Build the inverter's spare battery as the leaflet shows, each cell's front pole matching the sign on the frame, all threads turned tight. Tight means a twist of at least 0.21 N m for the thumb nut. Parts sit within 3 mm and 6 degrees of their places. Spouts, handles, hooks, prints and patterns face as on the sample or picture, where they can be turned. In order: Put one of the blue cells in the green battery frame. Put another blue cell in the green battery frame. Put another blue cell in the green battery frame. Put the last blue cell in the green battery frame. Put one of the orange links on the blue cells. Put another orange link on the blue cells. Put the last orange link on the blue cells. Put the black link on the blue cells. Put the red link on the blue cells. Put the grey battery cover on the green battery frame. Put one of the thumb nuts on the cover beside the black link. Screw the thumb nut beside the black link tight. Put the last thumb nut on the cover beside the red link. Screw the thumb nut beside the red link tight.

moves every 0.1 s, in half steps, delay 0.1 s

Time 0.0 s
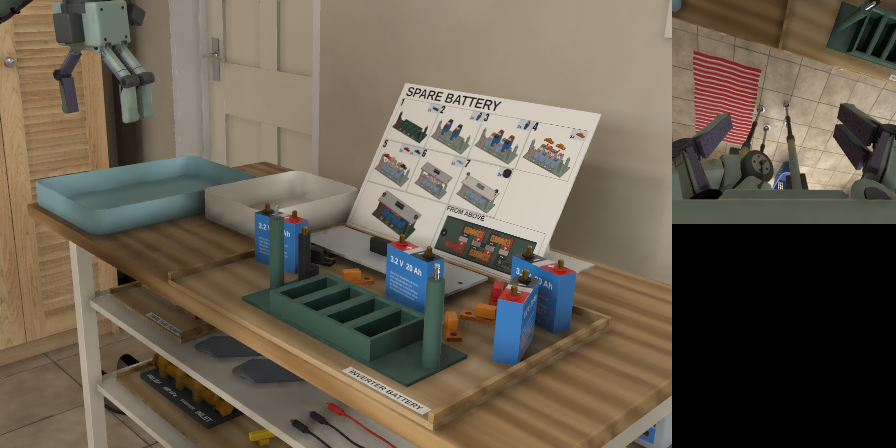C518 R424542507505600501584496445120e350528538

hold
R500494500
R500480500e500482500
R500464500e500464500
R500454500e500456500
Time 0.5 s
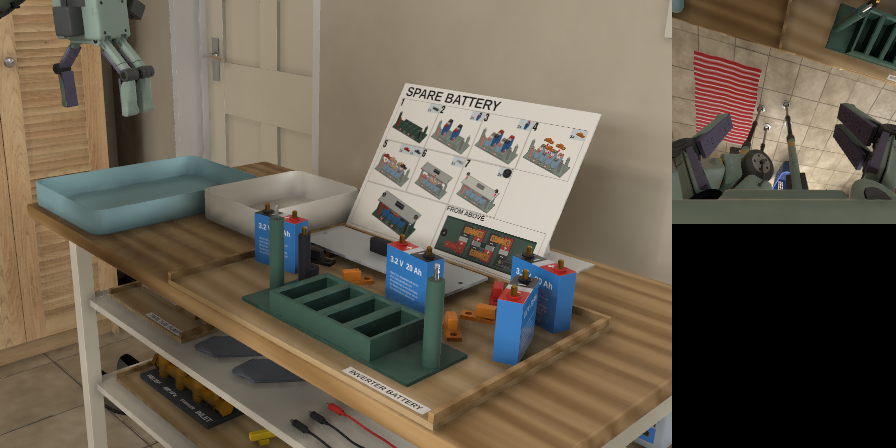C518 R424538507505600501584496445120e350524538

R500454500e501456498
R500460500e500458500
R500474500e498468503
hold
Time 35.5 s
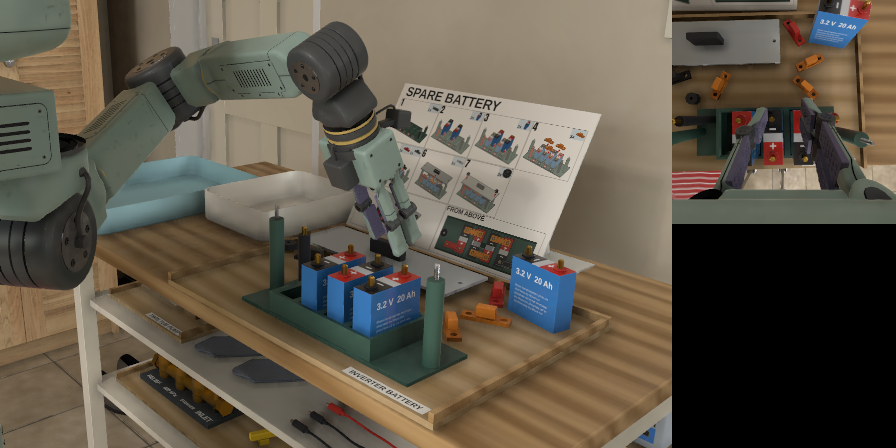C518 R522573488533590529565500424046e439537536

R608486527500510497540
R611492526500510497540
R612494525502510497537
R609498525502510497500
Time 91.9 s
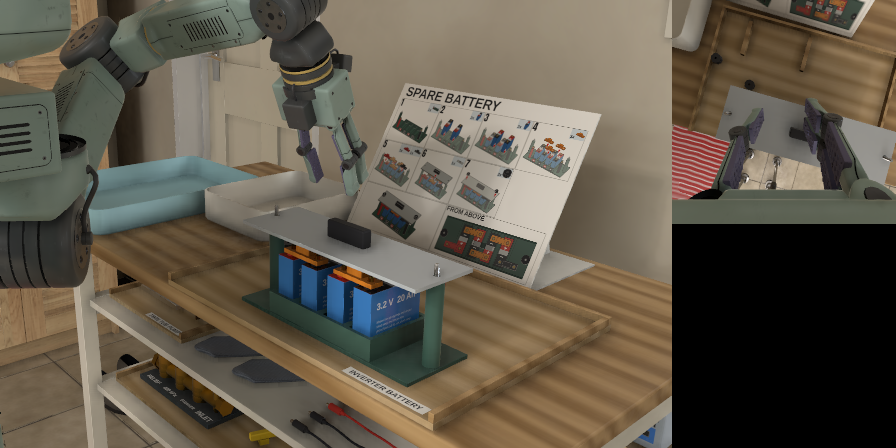C518 R500559506521591536587500450048e416527534

R480522564499462502500
R480524567500462500500
R480526564498462499500
R479530566497462500500
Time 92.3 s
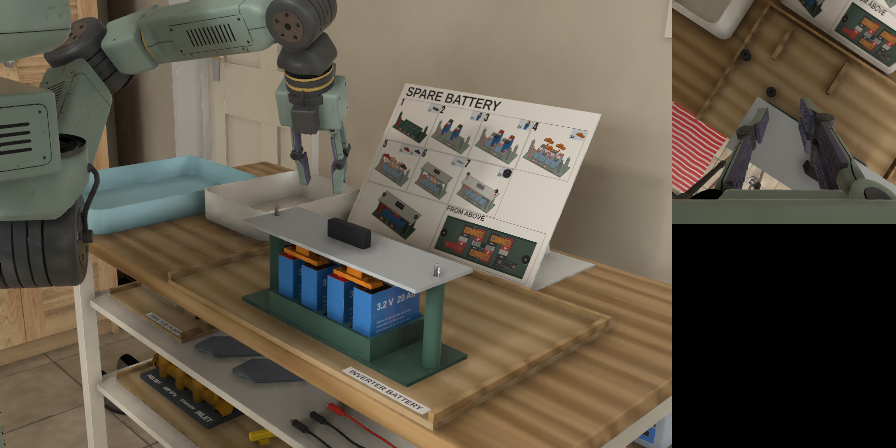C518 R496564520509591540597500477040e411527535

R479530566497462500500
R480530564500462500500
R480532564500460500500
R480534564498462499500
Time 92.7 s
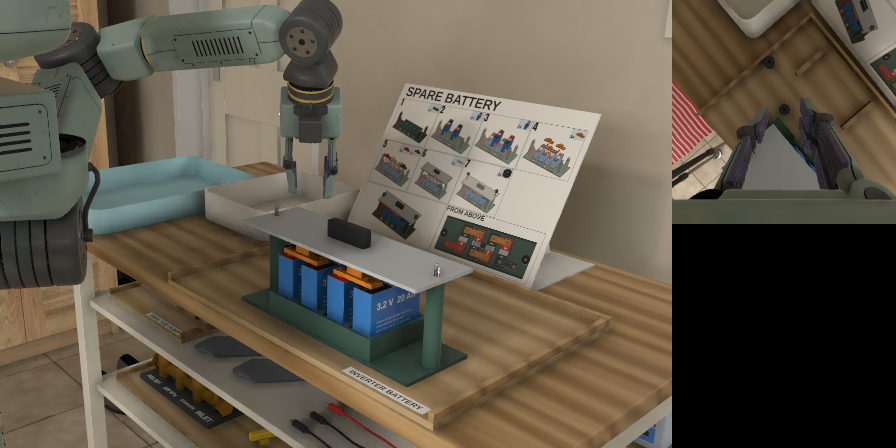C518 R491570534497592539600500507040e407529535

R480538567498462499500e494522508
R480540567498462499500
R480542564497462500500
R480546564498462499500
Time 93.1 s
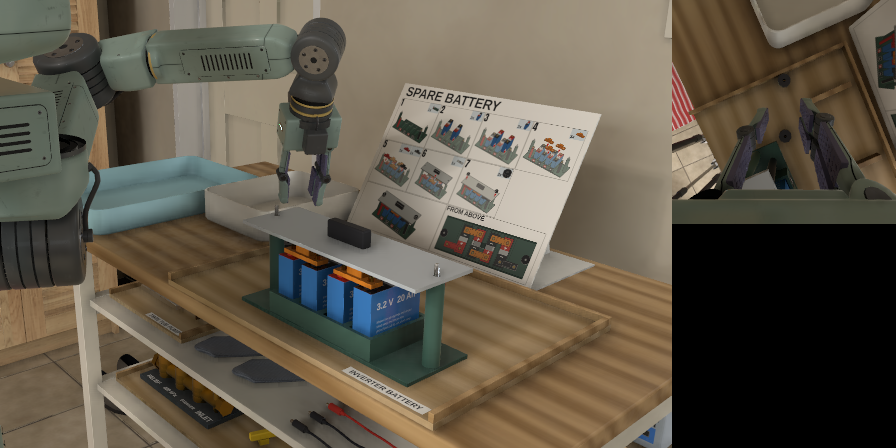C518 R487579548487593535594500535040e406533536

R483550556498466499500
R486554549500470500500
R491550530501482498500
R495544514501492498500
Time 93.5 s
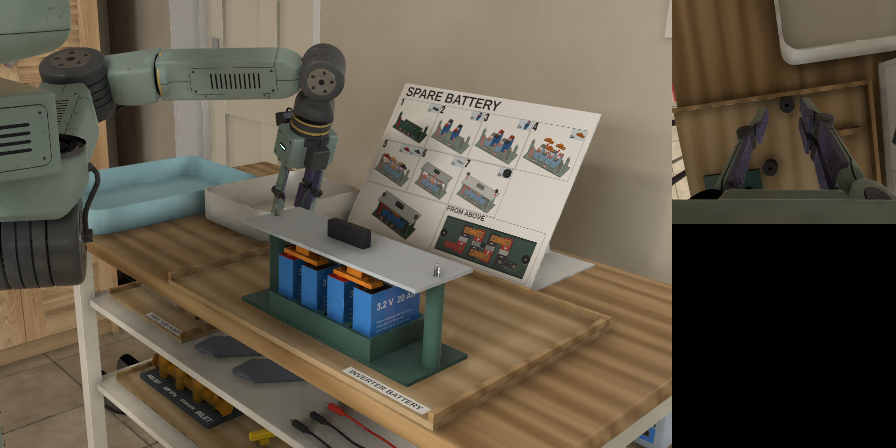C518 R483589561479593529581501558040e406538538

R498528506
R500512503
R500502500500500500500
hold
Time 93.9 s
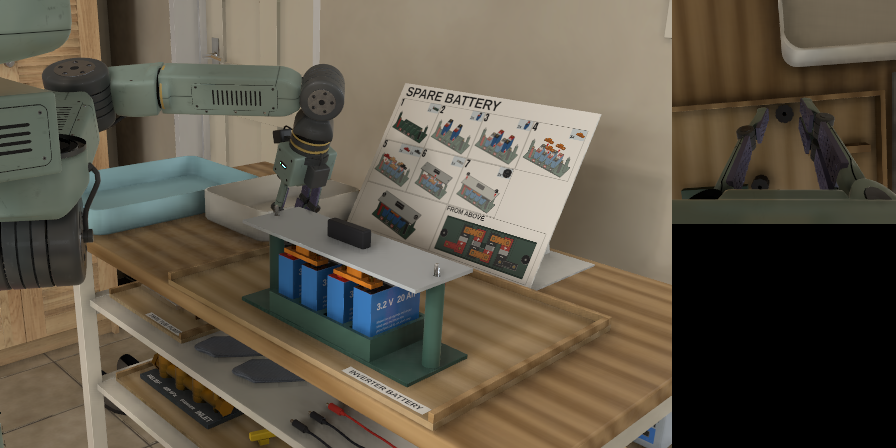C518 R482596563478593528579500561040e406541539

hold
hold
R501518498
R501536498500500500494
R501538498
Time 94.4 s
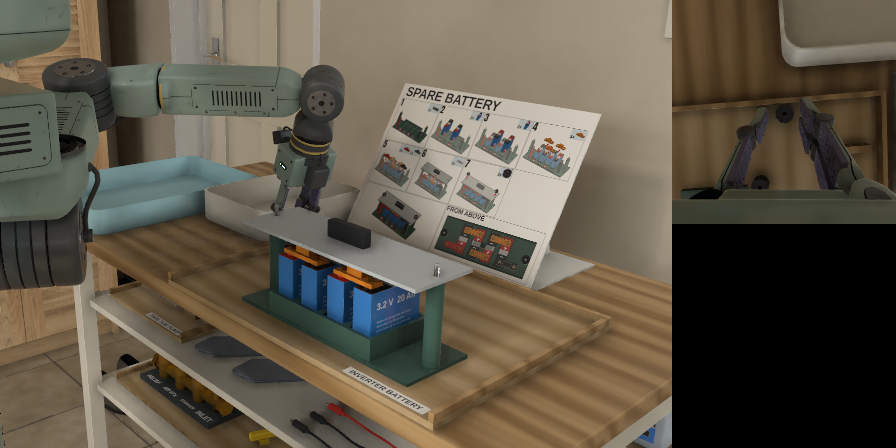C518 R482597563478593528579500562040e406541539

R501526498
hold
R500504500
R499500502500500500481
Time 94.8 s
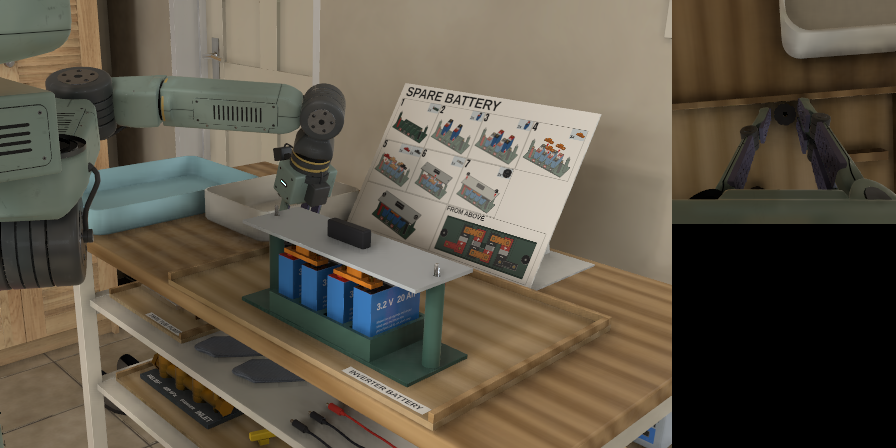C518 R482603563478593528579500562034e406544540

hold
R500500500
hold
hold
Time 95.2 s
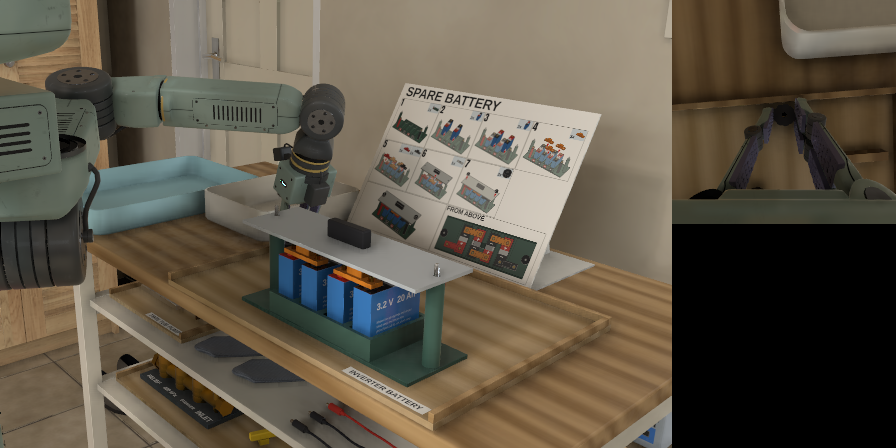C518 R482603563478593528579500562027e406544540

hold
hold
hold
R500466497
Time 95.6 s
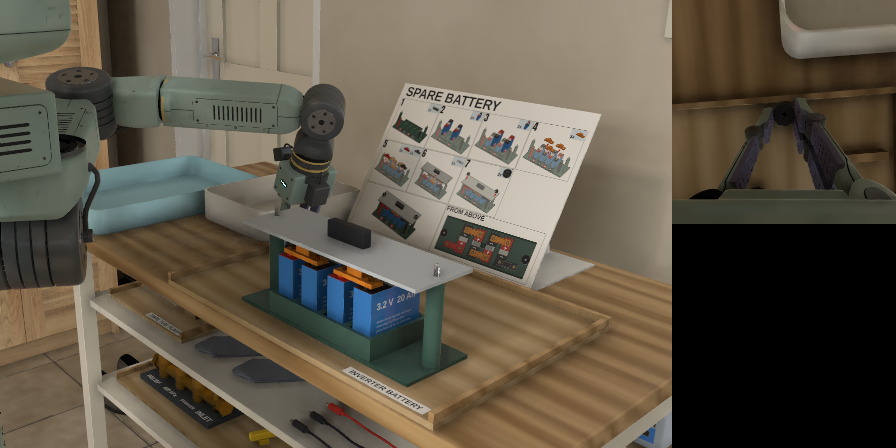C518 R482603563478593528579500562026e406544540

R500432490500504500500
R498414467500512500500e494464488
R497418444500518500500
R496422429500522500500
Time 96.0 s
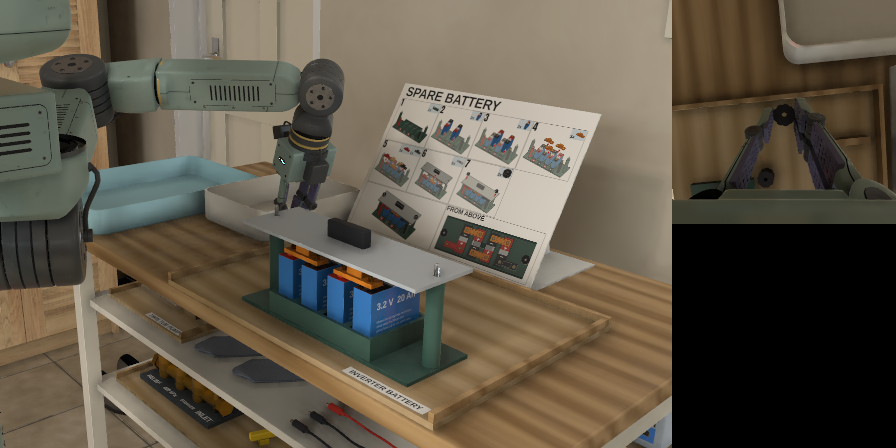C518 R482591559479593529581500558026e405539539

R496426419499526502500
R495432413499528502500
R496438412499530502500
R496442407499530502500
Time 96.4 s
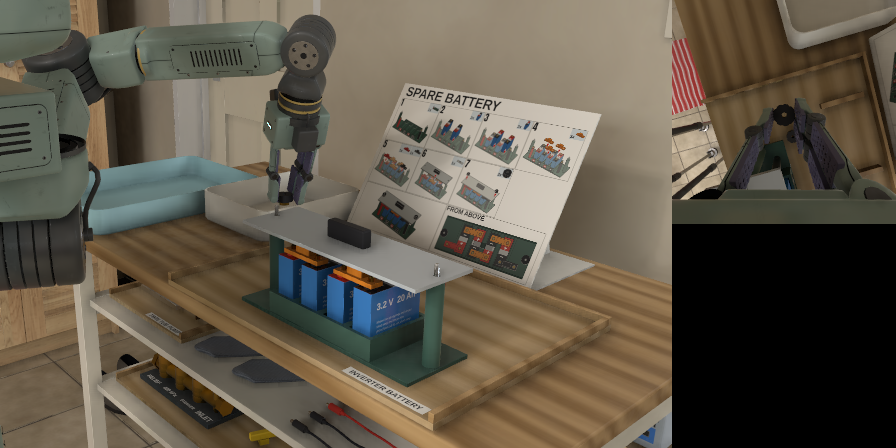C518 R481575542485593533591499541026e402530535

R496448407497530500500
R497464417497528500500
R497482434499522502500e508494499
R498506457500514500500e509504504
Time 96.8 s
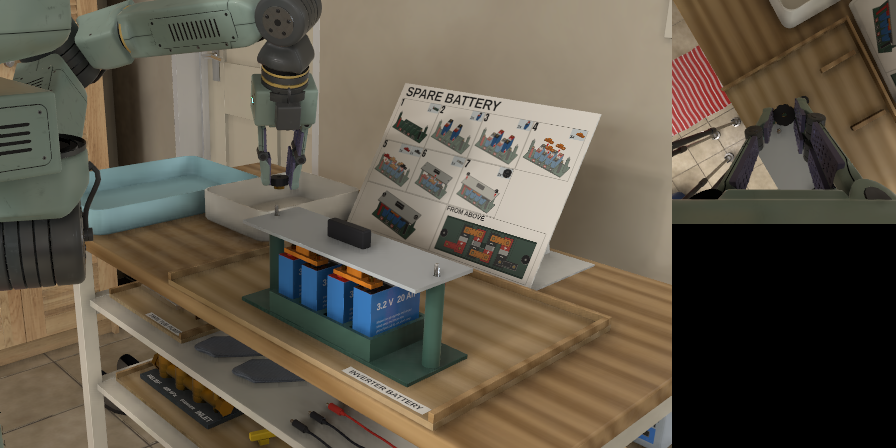C518 R481564523493593535598500520026e401525532

R500522478
R499520494
R500510500
R500504500
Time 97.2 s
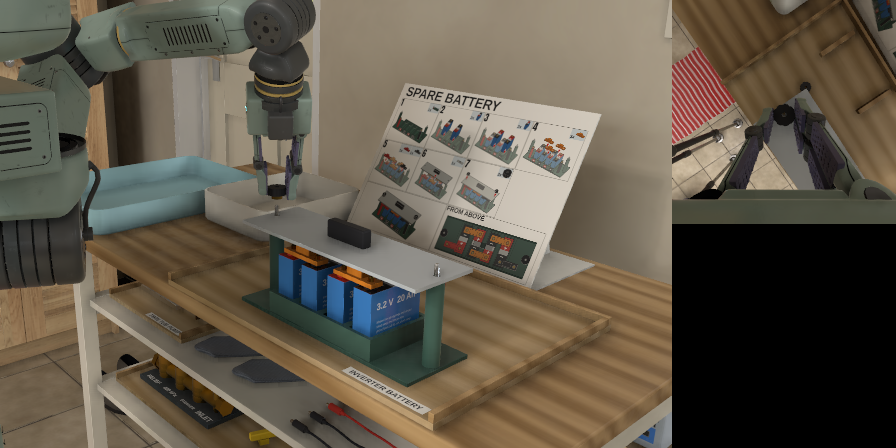C518 R480566517495593536599500514026e402526533

hold
hold
hold
R500504500497500500500
R500510500
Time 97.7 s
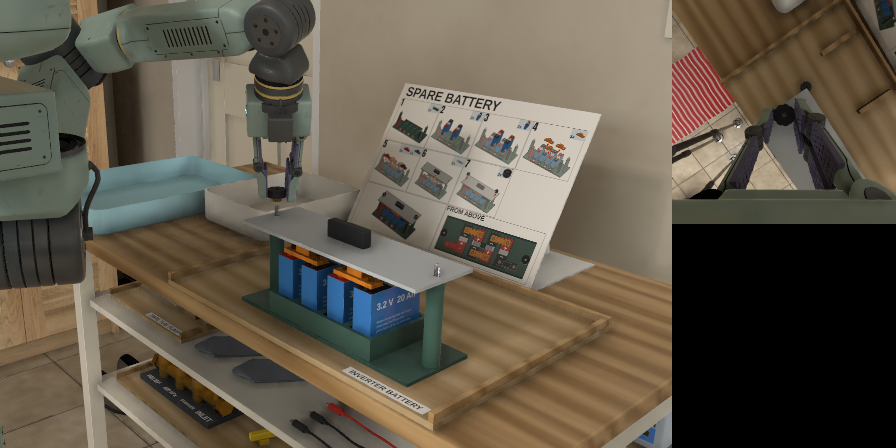C518 R480567517495593536599500514026e402526533

R500512500
R500512500
R500514500
R500516500
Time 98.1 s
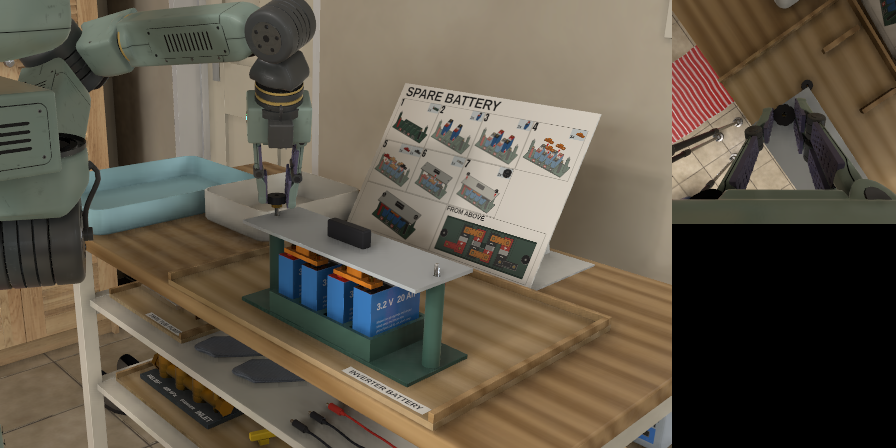C518 R480570517495594535599500514026e402527533

R500512500
R500508500
hold
hold
R500504500500500500510
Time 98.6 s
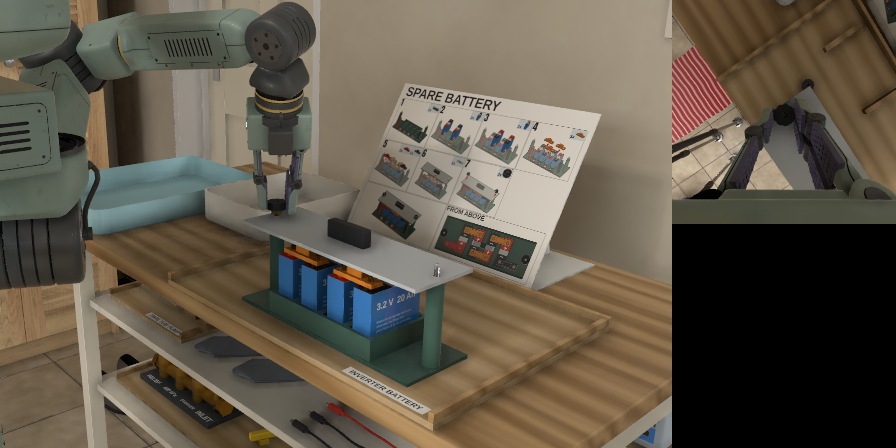C518 R480572517495594535599500514026e402528534

R500504500500500500508
hold
hold
hold
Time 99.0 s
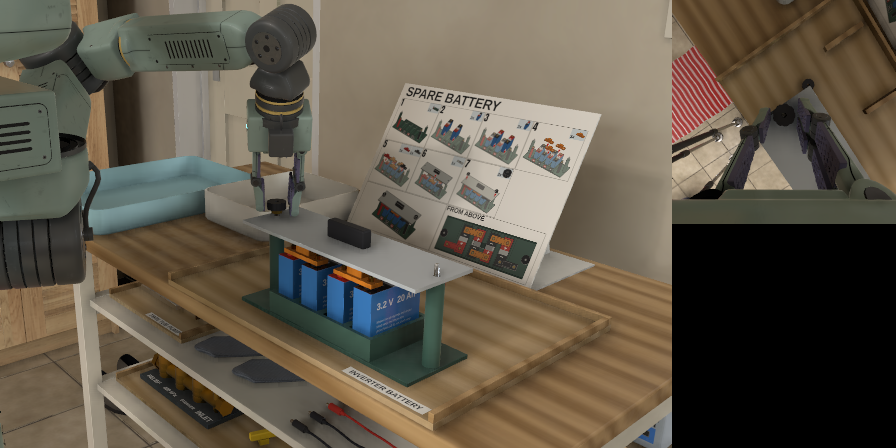C518 R480572517495594535599500514034e402528534

hold
R499500502487500498500
R500502503473500496500
R499504504469500495500e475528507
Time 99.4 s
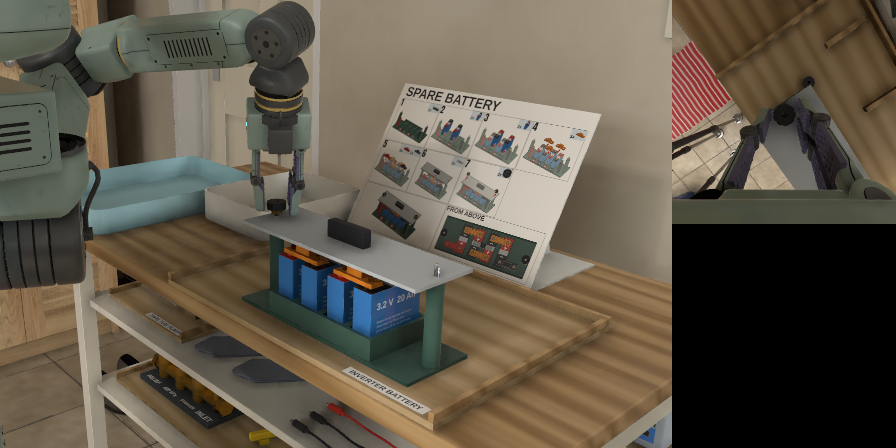C518 R480572518496596529599500514034e401529534

R499504504469502495500e471514499
R499502504469500495500
R500502503472496495500
R500502503481482496500
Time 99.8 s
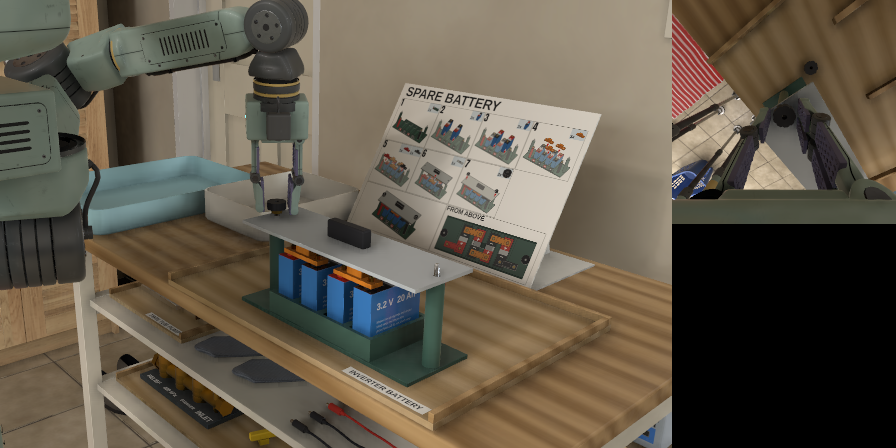C518 R480573519499600505599500514034e396534535

R499500502494468498487
R500500500500466500500
R500500500500476500500
R500500500500488500500
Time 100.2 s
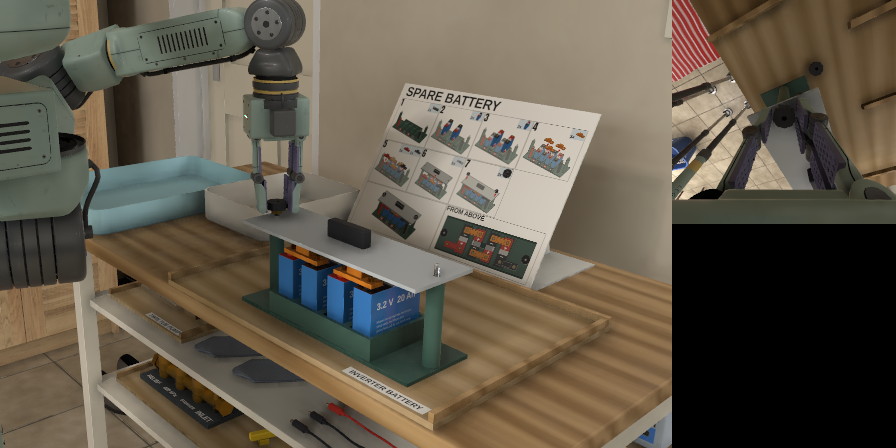C518 R480573519500600500594500534027e394535535

R500500500500496500500
hold
R500500500500500500492
hold
hold
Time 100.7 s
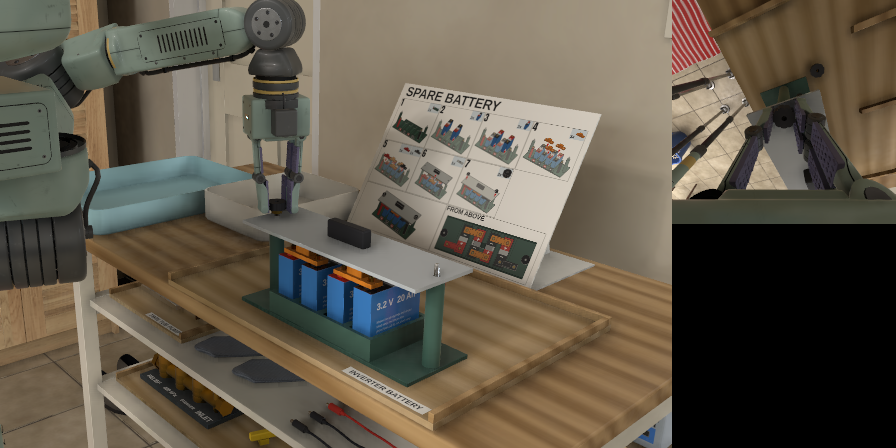C518 R480573519500600500593500537026e394534535

R500500500500544500500
R500500500500590500504e507516507
R500500500500606500500e505508503
R500500500500608500500e502502501
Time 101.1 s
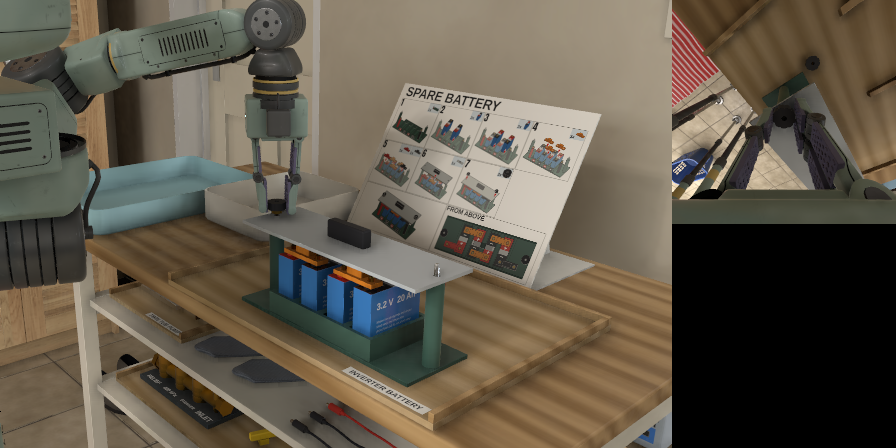C518 R480573519500600500600500506026e395536536

R500500500500606500500e500494497
R500500500500608500500e500500500
R500500500500608500500e502502501
R500500500500608500500e500500500
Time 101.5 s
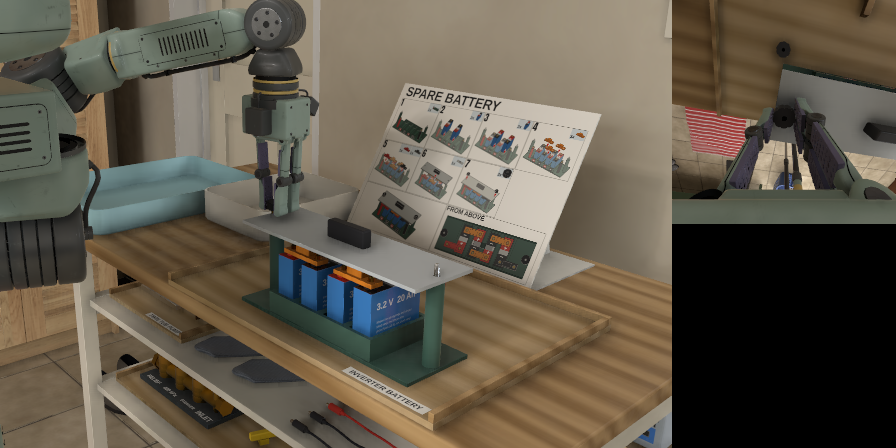C518 R480573519500600500567500426026e395537536

R501500498500608500500e498498499
R501500498500608500500e498498499
R501500498500608500500e498496499
R501500498500608500500e500504503
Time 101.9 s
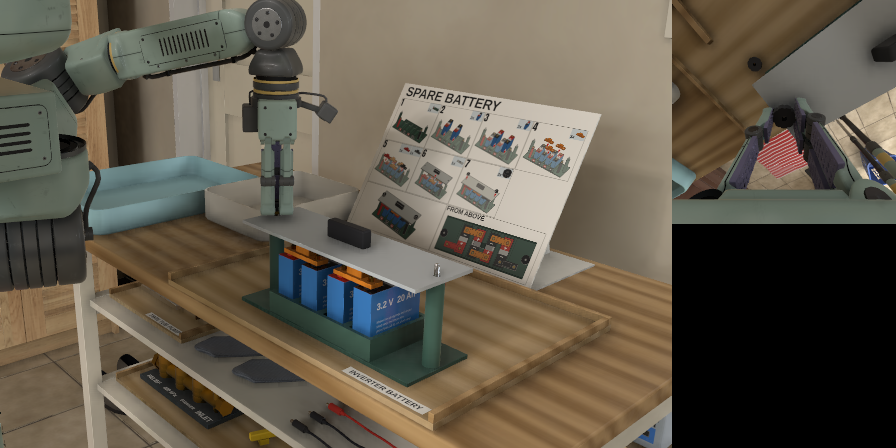C518 R480573519500600500503500400026e395536536

R501500498498606499500e499504502
R501500498498608499500e500506503
R500500497500608500500e502502501
R500500497500606500500e498492496
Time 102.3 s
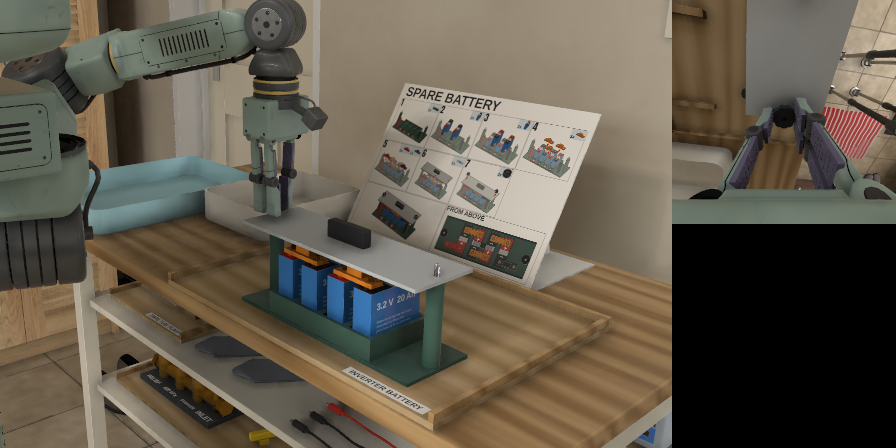C518 R480573519500600500429500429026e395537536

R500500497498606499500e498500499
R500500497498608499500e502504501
R500500497500608500500e500500500
R500500497500608500500e500500500
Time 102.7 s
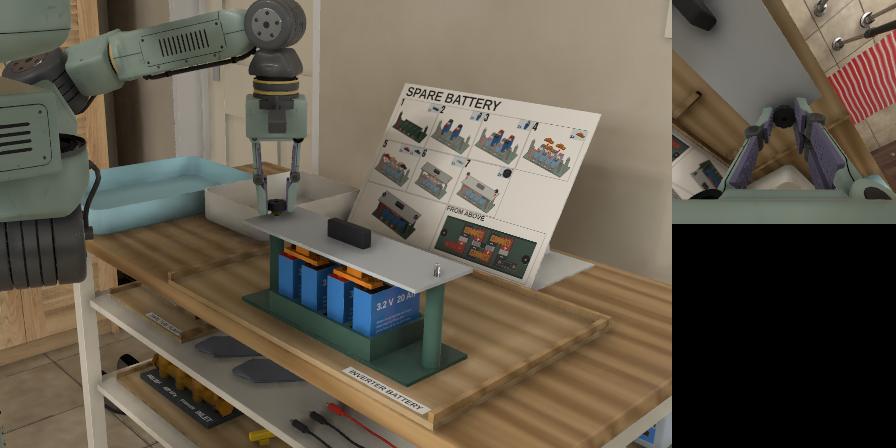C518 R480573519500600500400500501026e395537536

R498500499500608500500e500500500
R498500499499608502500e498498499
R498500499499606502500e503506502
R498500499500608500500e509520509
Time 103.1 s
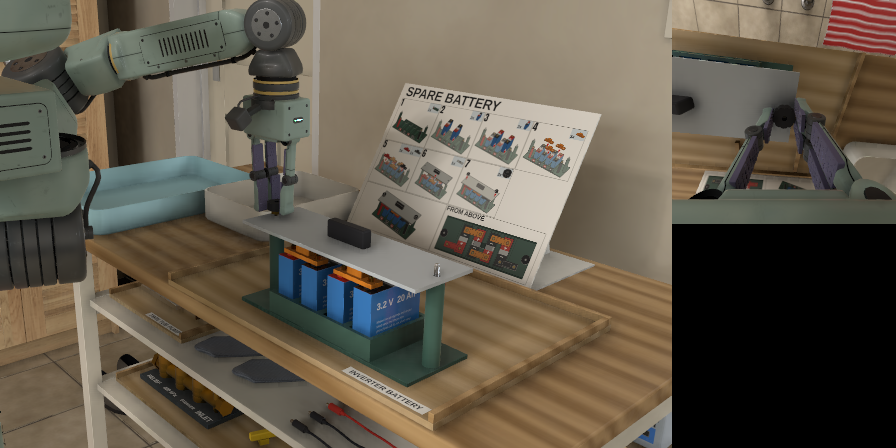C518 R480573519500600500432500573026e395536536

R498500499500608500500e505514506
R498500499500600500500
R498500499500564500500e507518507
hold
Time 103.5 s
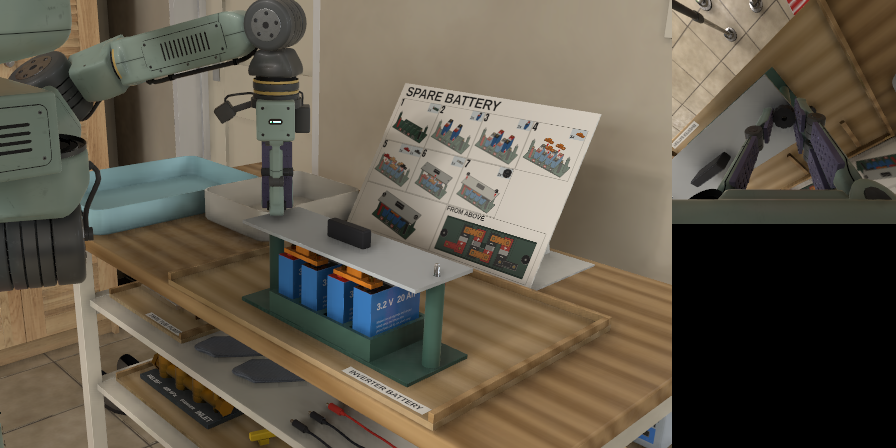C518 R480573519500600500504500600026e396541537

hold
hold
R498500499499476502510
R498500499499450502508
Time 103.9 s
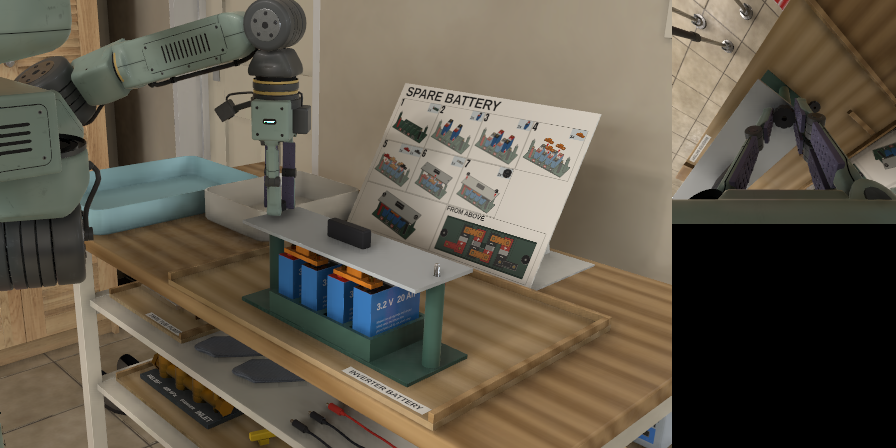C518 R480573519500600500514500599026e397541538

R498500499500422500500
R500498500500400500500e478448475
R500498500500390500500
R500498500500388500500e486460478
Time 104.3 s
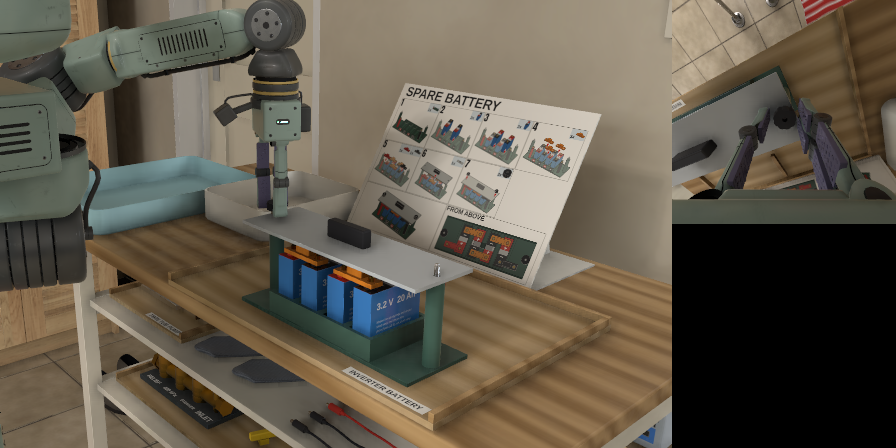C518 R480573519500600500461500592036e394534534

R500500500500390500500e494484491
R500500503500390500500e497496498
R502500501500388500500e498498499
R500500500500390500500e498498499
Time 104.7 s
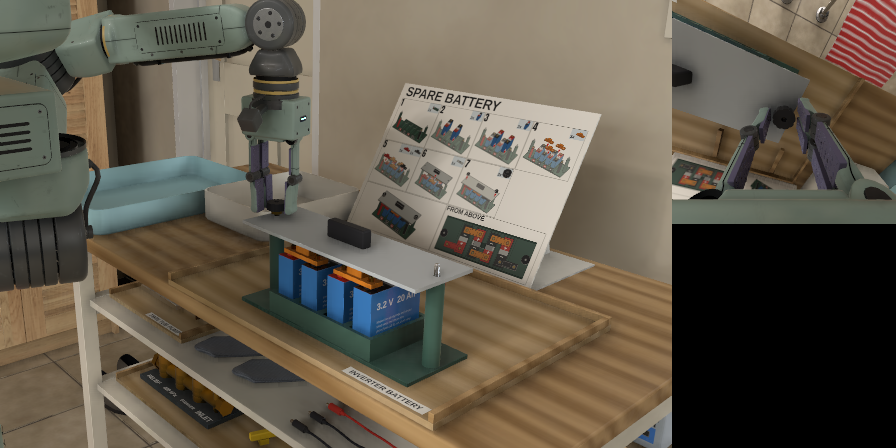C518 R480573519500600500405500532034e392528531

R500500500500392500500e498500499
R500500500500388500500e500506503
R500500500500390500500e501510506
R500500500500388500500e498496499
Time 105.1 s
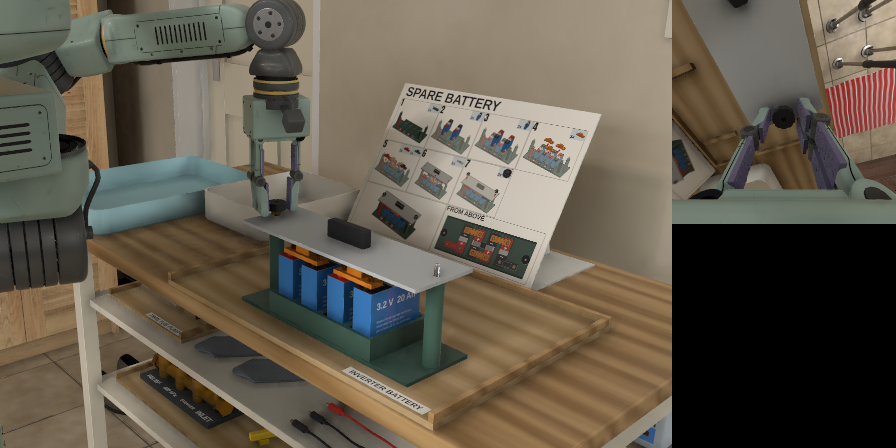C518 R480573519500600500412500452034e392528531

R500500500500388500500e500496497
R500500500500390500500e502502501
R500500500500388500500e502502501
R500500500500388500500e501498498
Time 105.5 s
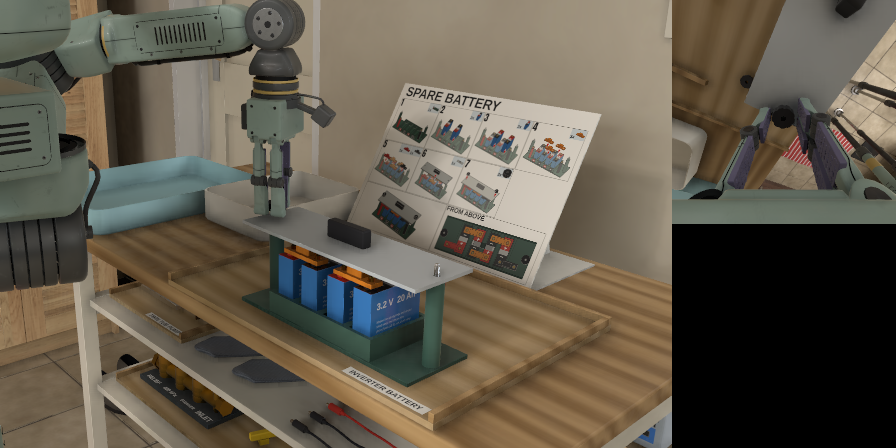C518 R480573519500600500476500403034e392528531

R500500500500386500500e501498498
R500500500500388500500e501496498
R500500500500390500500e500500500
R500500500500388500500e502508504
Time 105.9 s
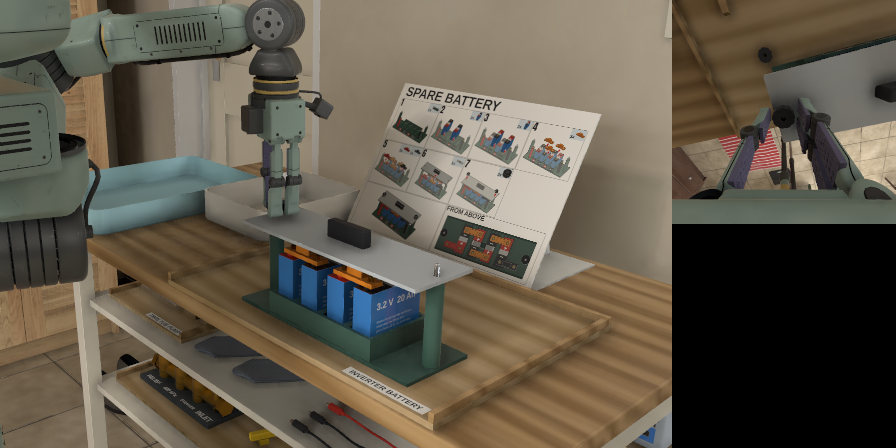C518 R480573519500600500556500417034e392528531

R500500500500390500500e504508505
R500500500500390500500e500494497
R498500499499388502500e501494496
R498500499499394502487e501498498
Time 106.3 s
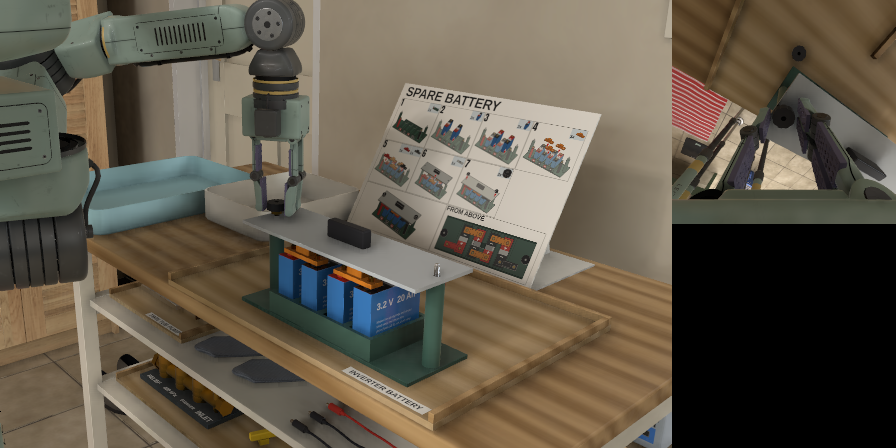C518 R480573519500600500599500486034e392528531

R500500500500422500500
R500500500500458500500e497488493
R500500500500482500500
hold
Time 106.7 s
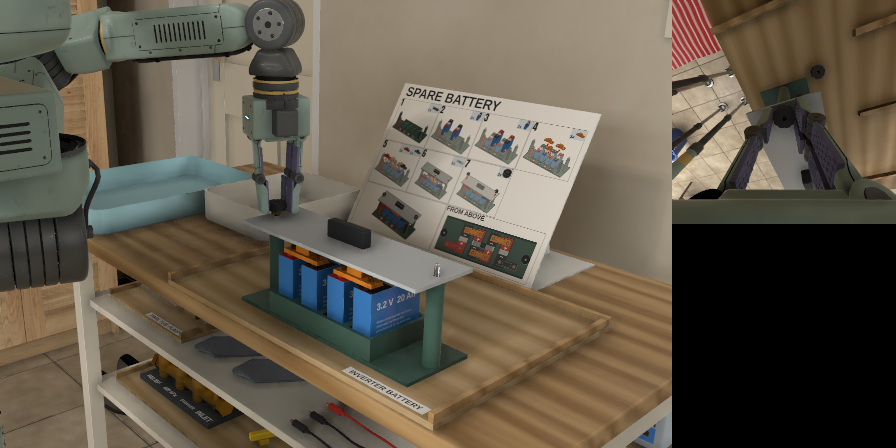C518 R480573519500600500590500543027e392526530

hold
R500500500500502500492
hold
hold
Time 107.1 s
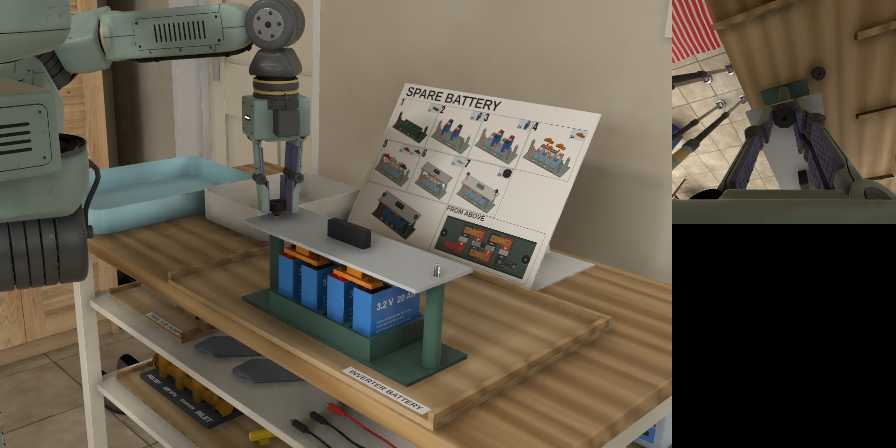C518 R480573519500600500589500545026e391526530

R500500500500544500500
R500500500500590500504
R500500500500608500500e519560533
R500500500500604500500e513538519
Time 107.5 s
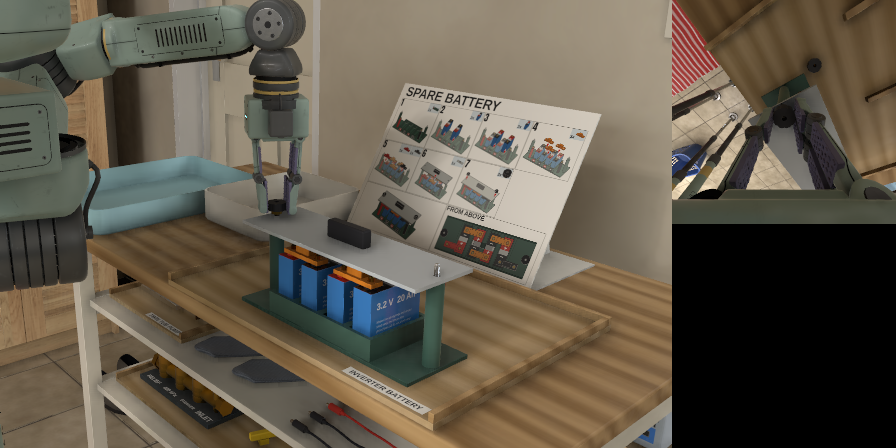C518 R480573519500600500599500513026e393531533

R500500500500606500500e508522510
R500500500500608500500e500504503
R501500498500606500500e502500501
R501500498500608500500e502502501
